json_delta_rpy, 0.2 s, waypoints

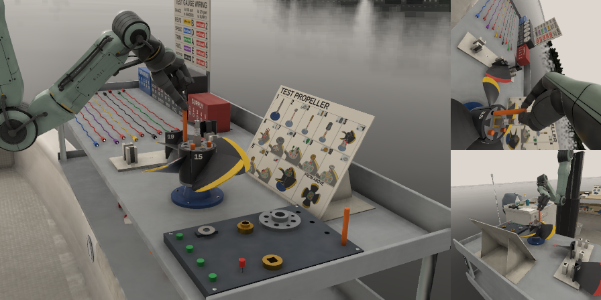R 546 6 1152, 46 -20 -86, 50 86 7, 0, tips 19 42 148, 22 67 150, 8 54 76, -13 51 68. Base. Camera 69 -1185 1466, 43 84 -33, 89 -45 1

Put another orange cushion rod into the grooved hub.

{"arm": {"position": {"x": 0.2, "y": 0.6, "z": -6.2}, "thumb": {"thumb_x": 2.0, "thumb_y": 10.9, "thumb_z": -3.3}, "index": {"index_x": 1.6, "index_y": -10.8, "index_z": -4.0}, "middle": {"middle_x": 0.0, "middle_y": 0.0, "middle_z": -0.2}, "ring": {"ring_x": 0.0, "ring_y": 0.0, "ring_z": -0.1}}}
